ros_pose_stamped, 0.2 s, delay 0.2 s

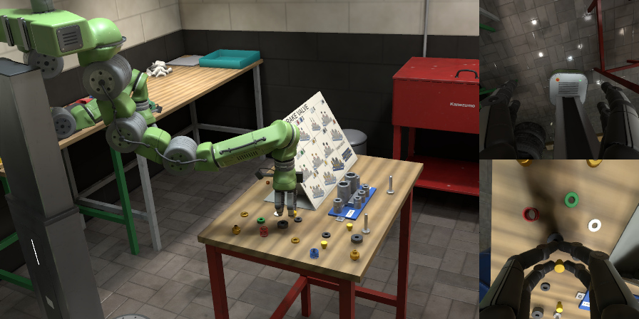R 397 -553 57, -1 1 -100, 84 54 0, 0, tips 19 -8 144, 18 6 143, -18 14 146, -18 -14 146. L 371 116 127, 0 0 -100, 0 -100 0, 126, tips 18 74 147, 18 -74 147, -18 -74 147, -18 74 147. Base. Camera -654 -1503 882, 62 67 -41, 71 -70 -9
right_pose: {position: {x: 0.3969, y: -0.5526, z: 0.0571}, orientation: {x: -0.479, y: -0.878, z: -0.002, w: 0.006}}
right_gripper: {position: 0.0000}
right_thumb: {thumb_x: 0.0186, thumb_y: -0.0077, thumb_z: 0.1437}
right_index: {index_x: 0.0184, index_y: 0.0056, index_z: 0.1431}
right_middle: {middle_x: -0.0184, middle_y: 0.0142, middle_z: 0.1455}
right_ring: {ring_x: -0.0184, ring_y: -0.0141, ring_z: 0.1460}
left_pose: {position: {x: 0.3710, y: 0.1158, z: 0.1274}, orientation: {x: -1.000, y: 0.000, z: 0.001, w: 0.000}}
left_gripper: {position: 0.1261}
left_thumb: {thumb_x: 0.0184, thumb_y: 0.0740, thumb_z: 0.1466}
left_index: {index_x: 0.0184, index_y: -0.0741, index_z: 0.1465}
left_middle: {middle_x: -0.0184, middle_y: -0.0741, middle_z: 0.1465}
left_ring: {ring_x: -0.0184, ring_y: 0.0741, ring_z: 0.1465}
base: {forward: 0.0000, left: 0.0000, turn_left: 0.000}

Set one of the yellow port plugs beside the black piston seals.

right_pose: {position: {x: 0.4035, y: -0.5954, z: 0.0336}, orientation: {x: -0.548, y: -0.836, z: 0.002, w: 0.002}}
right_gripper: {position: 0.0009}
right_thumb: {thumb_x: 0.0186, thumb_y: -0.0083, thumb_z: 0.1443}
right_index: {index_x: 0.0184, index_y: 0.0063, index_z: 0.1436}
right_middle: {middle_x: -0.0184, middle_y: 0.0071, middle_z: 0.1428}
right_ring: {ring_x: -0.0184, ring_y: -0.0063, ring_z: 0.1430}
left_pose: {position: {x: 0.3707, y: 0.1156, z: 0.1274}, orientation: {x: -1.000, y: 0.000, z: 0.000, w: 0.000}}
base: {forward: -0.0001, left: 0.0001, turn_left: 0.000}
